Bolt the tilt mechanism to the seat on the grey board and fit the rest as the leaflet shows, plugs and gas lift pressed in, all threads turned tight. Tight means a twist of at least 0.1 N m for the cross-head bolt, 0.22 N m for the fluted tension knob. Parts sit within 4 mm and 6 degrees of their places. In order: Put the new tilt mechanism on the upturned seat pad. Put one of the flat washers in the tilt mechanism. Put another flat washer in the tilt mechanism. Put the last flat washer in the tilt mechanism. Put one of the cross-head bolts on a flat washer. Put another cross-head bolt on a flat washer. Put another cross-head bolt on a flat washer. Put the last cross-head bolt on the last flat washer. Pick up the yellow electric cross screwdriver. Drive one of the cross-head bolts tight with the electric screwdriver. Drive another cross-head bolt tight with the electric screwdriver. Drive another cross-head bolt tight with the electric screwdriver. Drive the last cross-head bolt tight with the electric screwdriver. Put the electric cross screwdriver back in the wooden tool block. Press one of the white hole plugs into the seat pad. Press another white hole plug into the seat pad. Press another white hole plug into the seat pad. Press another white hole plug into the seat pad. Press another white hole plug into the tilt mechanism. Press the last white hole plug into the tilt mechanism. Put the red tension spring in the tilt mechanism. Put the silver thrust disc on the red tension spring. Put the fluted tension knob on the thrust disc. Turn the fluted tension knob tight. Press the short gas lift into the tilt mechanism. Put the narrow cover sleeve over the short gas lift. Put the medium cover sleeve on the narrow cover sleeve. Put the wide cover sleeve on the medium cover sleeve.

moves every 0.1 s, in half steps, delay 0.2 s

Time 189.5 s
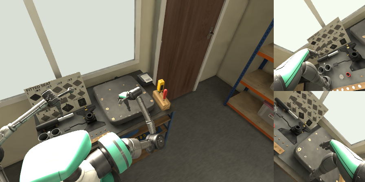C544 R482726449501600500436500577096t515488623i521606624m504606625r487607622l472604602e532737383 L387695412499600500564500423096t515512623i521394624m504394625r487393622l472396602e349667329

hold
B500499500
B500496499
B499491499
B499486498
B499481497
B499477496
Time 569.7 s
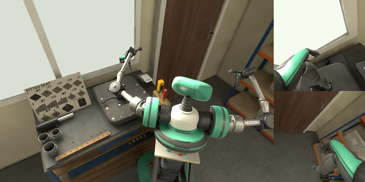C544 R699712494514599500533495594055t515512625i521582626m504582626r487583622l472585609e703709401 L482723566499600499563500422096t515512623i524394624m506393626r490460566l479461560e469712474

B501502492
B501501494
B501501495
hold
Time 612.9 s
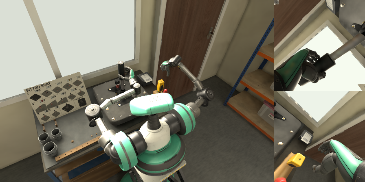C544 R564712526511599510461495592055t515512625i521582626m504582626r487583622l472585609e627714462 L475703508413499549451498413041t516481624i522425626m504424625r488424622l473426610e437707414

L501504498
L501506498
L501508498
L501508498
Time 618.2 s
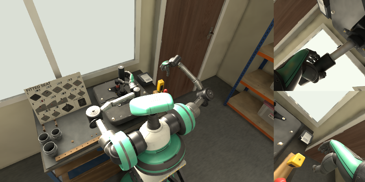C544 R563712526511599510461495592055t515512625i521582626m504582626r487583622l472585609e627714462 L474714509413499549451496413044t519482625i522423626m505423626r488423621l473426609e437712414

L501502498t499501500i500498500m500498500r500497500l500496500
Lt498509499i499493499m499492499r500492500l500492500
L504502497t497513499i499488499m499488499r500487500l500490500
L517502489t498509500i499492500m499491500r500491500
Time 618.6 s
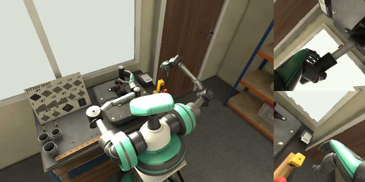C544 R564712526511599510461495592055t515512625i521582626m504582626r487583622l472585609e627714461 L475713508413499549451496413049t518484625i522420626m505420626r488420621l473422610e437712414

L534500480t498504500i500497500m500497500r500497500
L539500478t499500500i500502500m500502500r500502500l500497499
L534500480
L521500486t500499500
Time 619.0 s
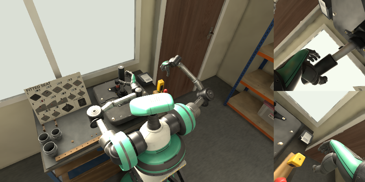C544 R564712526511599510461495592055t515512625i521582626m504582626r487583622l472585609e627714461 L480713506413499549451496413069t515495624i521411625m504411625r488410622l473413609e440712415

hold
hold
hold
hold
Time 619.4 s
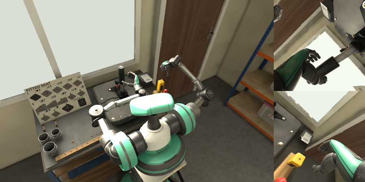C544 R564712526511599510461495592055t515512625i521582626m504582626r487583622l472585609e627714462 L483713503413499549451496413066t515494624i521413625m504413625r488412622l473410609e441712416

L500498500
hold
L497498501
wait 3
Lt500501500i500499500l500501501
Lt500504501i500495501m500497501r500507499l500502501
Lt500511501i501488501m501491501r500525491l502519502
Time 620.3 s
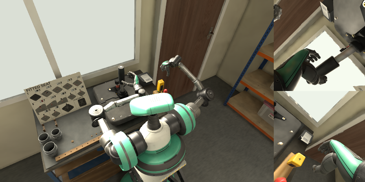C544 R564712526511599510461495592055t515512625i521582626m504582626r487583622l472585609e627714461 L483713504413499549451496413066t515494624i521413625m504413625r488412622l473410609e441712416

Lt500515499i502487500m502485500r501543469l506544488
Lt500514498i502488498m502485499r502540455l506547465
Lt500508498m501490499r502521456l504530453
Lr501505475
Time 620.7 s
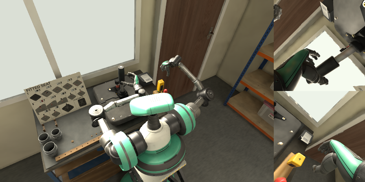C544 R564712526511599510461495592055t515512625i521582626m504582626r487583622l472585609e627714461 L483713504413499549451496413095t515508624i523398625m506399626r489455593l478454597e441712416

Lm500498500r501501494l500498485
Lr500500498l500500496
L508498486499498497500t500495501i500509501m500506500r500500498l500499496
L517498461500494491500t500489501i500514501m500512500r500499497e505496503
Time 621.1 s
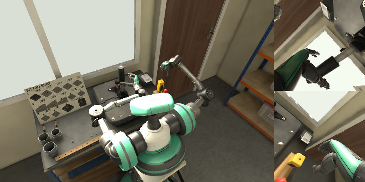C544 R564712526511599510461495592055t515512625i521582626m504582626r487583622l472585609e627714461 L483713504413499549451496413096t515512623i523394624m506394625r490461569l479461563e441712416

L515496444501490485500t500488501i500514501m500512500
L495496438502482476500t500488500i500505500m500511500
L478498445503478470500t500495500i500504500m500505500
L469498453503476470500i501500500m500501500
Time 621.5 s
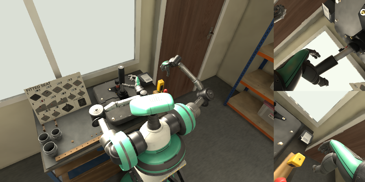C544 R564712526510599510461495592055t515512625i521582626m504582626r487583622l472585609e627714461 L485713495411506544456501410079t515501624i523409626m506405625r490460567l479461560e441713416

L465496460503476470500t500491500i500506500m500504500r500500498l500500499
L463498464501476469500t500498500i500501500m500502500r500500499l500501500
L462498465501476469500t500493500i500503500m500504500l500500499e487508491
L461498467503478470500t500503500i500498500m501500500r500500501l500500501e473458483
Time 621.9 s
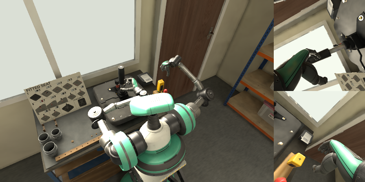C544 R564712526510599510461495592055t515512625i521582626m504582626r487583622l472585609e627714461 L477713484408530527475512404065t515492624i524413626m506411625r490460565l479461559e439717415

L458498468503478470500m500499500e463412473
L457498467504476468500m500499500e464412466
L455498466502476467500e467438464
L456500469501478469500l501500500e469462465
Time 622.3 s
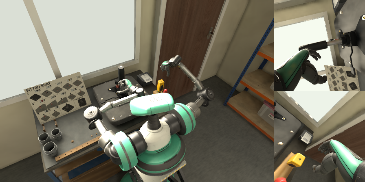C544 R564712526510599510461495592055t515512625i521582626m504582626r487583622l472585609e627714461 L469714477413547515492517402068t515494624i524411626m506411625r490460566l478461560e432704409

L455500471501478469500e469478465
L454502472504476468500e469488465
L454502472506476469500e470492463
L454502472505476471500e470498463
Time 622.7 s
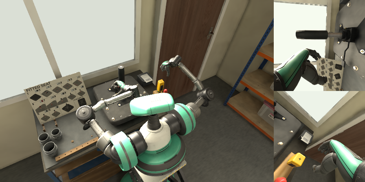C544 R564712526510599510461495592055t515512625i521582626m504582626r487583622l472585609e627714461 L460715470425566502513518403069t515495624i524411626m506411625r490460566l479461560e425698401

L452502471506476472500e473500462
L452504471507474474500e471494457
L452504471509472475500e474480452
L452506471511472476500e478476449
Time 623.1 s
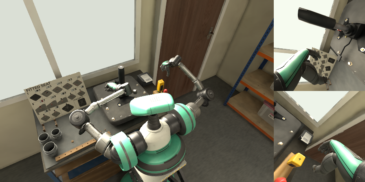C544 R564712526511599510461495592055t515512625i521582626m504582626r487583622l472585609e627714461 L449717463444583493537517409069t515495624i524411626m506411625r490460566l479461560e419697392

L451506473512472479500e477482446
L451506473513470480500e480480446
L454508472513470480500e483478447
Re500498500 L454510472514470483500e488480448
